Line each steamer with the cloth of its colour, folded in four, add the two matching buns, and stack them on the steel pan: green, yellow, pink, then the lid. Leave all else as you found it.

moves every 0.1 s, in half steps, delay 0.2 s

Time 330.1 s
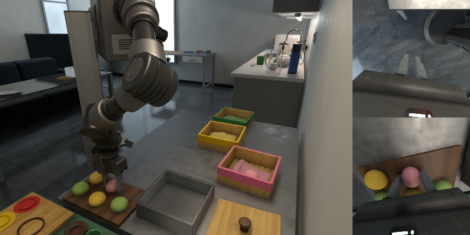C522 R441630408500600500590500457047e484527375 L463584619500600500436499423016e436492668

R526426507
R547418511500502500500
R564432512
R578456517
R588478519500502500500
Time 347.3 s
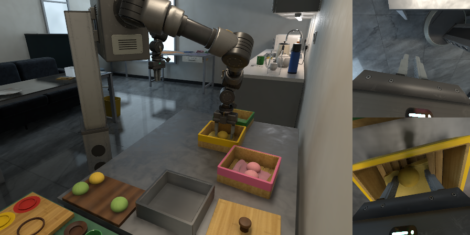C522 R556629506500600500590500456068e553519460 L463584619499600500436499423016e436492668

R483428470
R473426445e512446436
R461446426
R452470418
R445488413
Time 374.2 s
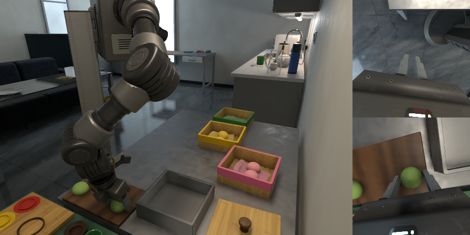C522 R452631388515594531590500456060e485523373 L463584619500600500436499423016e436492668

R500500500500500500497
hold
R500500500500500500497
hold
hold
R500500500500500500497
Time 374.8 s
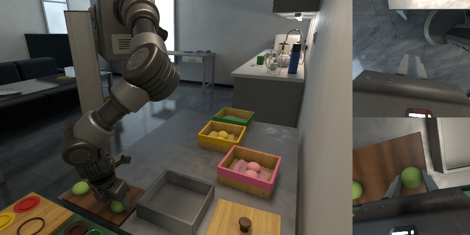C522 R452632388515594531590500456053e485523373 L463584619500600500436499423016e436492668

hold
hold
R500500500500500500497
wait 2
R500490500
R500480500500500500497
R500464500
R504448505
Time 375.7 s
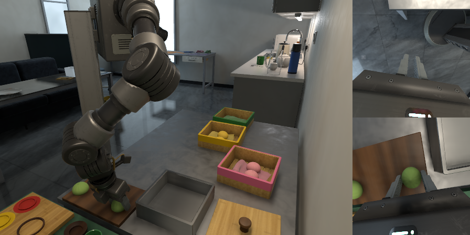C522 R453630388515594531590500456049e485522373 L463584619500600500436499423016e436492668

R514430511
R529422523
R549432538502502499497
R563450552
R570472561
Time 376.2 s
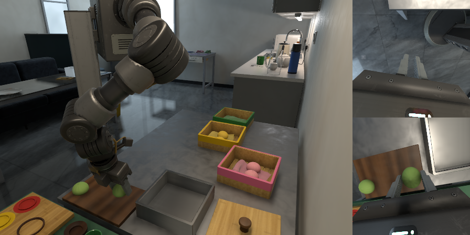C522 R457614391515594530590500456047e493506370 L463584619500600500436499423016e436492668

R572486563501500502500
R576492567
R579494572
R580496576
R580496579500502500500
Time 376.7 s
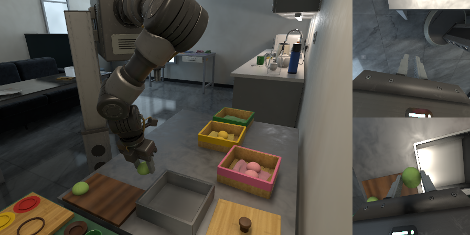C522 R478608410515594530589500455046e500494370 L463584619500600500436499423016e436492668

R576496580
R572498578
R569500578
R569500578
R570498580502502499500
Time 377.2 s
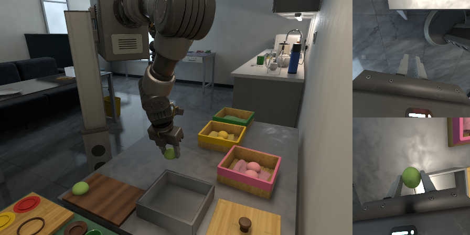C522 R498608432516594530589500454046e503494372 L463584619500600500436499423016e436492668

R568498581
R567500582
R567500582
R565500583
R563500583498502501500
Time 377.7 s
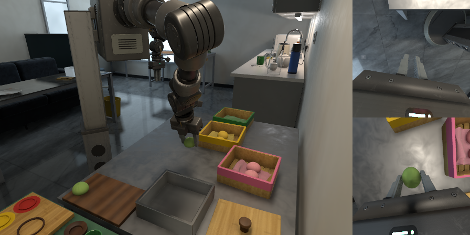C522 R514608451517594531589500453046e511506378 L463584619500600500436499423016e436492668

R560500583e563552562
R559500586
R559500586
R558498587
R557498585500502500500
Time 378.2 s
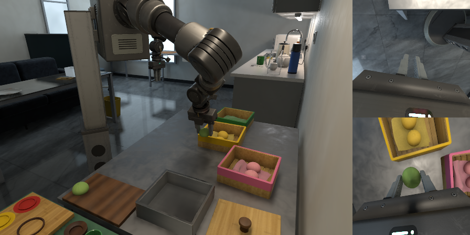C522 R531608474516594530588500453046e526520395 L463584619499600500436499423016e436492668

R558500587
R556500588
R556500588e548514590
R556498588
R558498587500502500500
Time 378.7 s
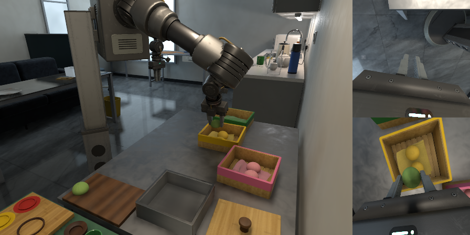C522 R547608500516594530588500452046e539527418 L463584619500600500436499423016e436492668

R558498587
R556500588
R556500591
R555500592
R553502594e515492601
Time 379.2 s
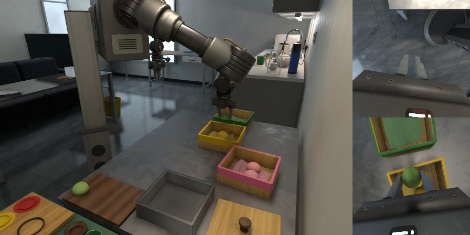C522 R561608521516594530587501451046e547529442 L463584619500600500436499423016e436492668

R553504594500502500500
R552504592
R549508589
R549516586500502497500
R546530581
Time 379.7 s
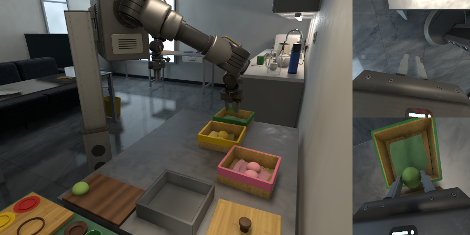C522 R575609546516594530587501450046e548527471 L463584619499600500436499423016e436492668

R534550560
R519566536
R507566512
R503560503
R504546499502502496500e450512572
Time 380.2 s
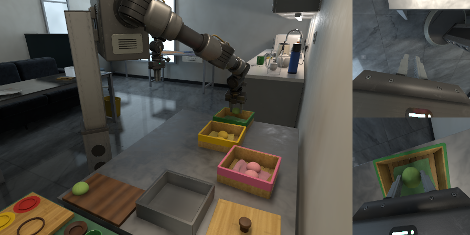C522 R584621562516594530587501450046e538529499 L463584619499600500436499423016e436492668

R503528503e466508541
R503516500499500498500e484506515
Re494504505
hold
R502500496500500500500
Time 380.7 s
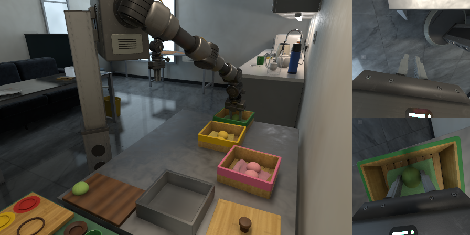C522 R584630563517594530586500450046e530531509 L463584619500600500436499423016e436492668

hold
hold
R500502500
hold
R500504500
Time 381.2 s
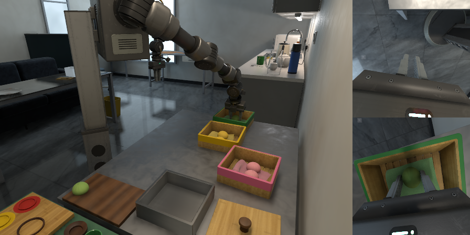C522 R584630562517594530586500450046e529531509 L463584619500600500436499423016e436492668

hold
hold
hold
R500500500500500500519
hold
hold
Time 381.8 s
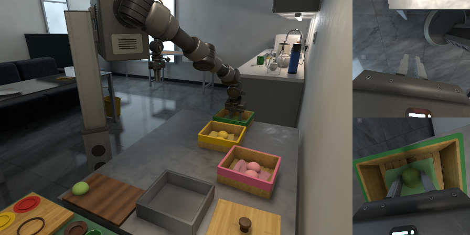C522 R584631562517594530586500450046e528532510 L463584619500600500436499423016e436492668

hold
hold
hold
R499494496498500501503e523486484
R499480498e543472465
